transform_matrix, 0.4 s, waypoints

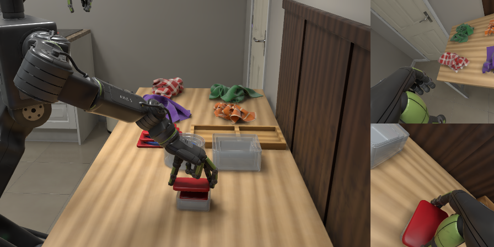R 258 -560 65, -2 -4 -100, 75 -67 2, 95, tips 15 -9 124, 24 101 126, 6 101 126, -10 41 57, -21 40 52. L 396 370 446, 0 0 -100, -100 0 0, 55, tips 15 -12 124, 21 -82 126, 4 -82 125, -12 -83 122, -27 -84 109. Base. Camera -322 -1259 591, 58 73 -37, 78 -62 0
right matrix: 0.666 0.746 -0.016 0.258 0.745 -0.666 -0.043 -0.560 -0.042 0.017 -0.999 0.065; gripper: 0.095; thumb: 0.015 -0.009 0.124; index: 0.024 0.101 0.126; middle: 0.006 0.101 0.126; ring: -0.010 0.041 0.057; little: -0.021 0.040 0.052
left matrix: 0.000 -1.000 -0.001 0.396 -1.000 0.000 0.000 0.370 0.000 0.001 -1.000 0.446; gripper: 0.055; thumb: 0.015 -0.012 0.124; index: 0.021 -0.082 0.126; middle: 0.004 -0.082 0.125; ring: -0.012 -0.083 0.122; little: -0.027 -0.084 0.109
base: 0.000 0.000 0.000

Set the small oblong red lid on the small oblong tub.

right matrix: 0.708 0.706 0.031 0.259 0.706 -0.708 -0.007 -0.570 0.017 0.026 -1.000 0.065; gripper: 0.080; thumb: 0.016 0.005 0.127; index: 0.023 0.096 0.127; middle: 0.006 0.097 0.126; ring: -0.010 0.043 0.056; little: -0.021 0.041 0.051
left matrix: 0.000 -1.000 -0.003 0.397 -1.000 0.000 -0.001 0.370 0.001 0.003 -1.000 0.446; middle: 0.004 -0.081 0.125; little: -0.028 -0.085 0.109
